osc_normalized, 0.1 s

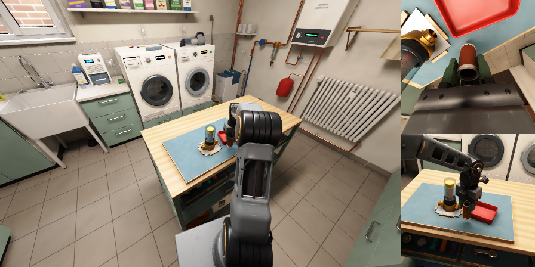R 516 -212 120, 0 0 -100, -17 -99 0, 37. Camera 20 140 656, 72 -24 -65, -31 -95 0

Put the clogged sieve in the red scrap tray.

[0.113, -0.054, 0.023, 0.000, 0.000, 0.000, 0.32]
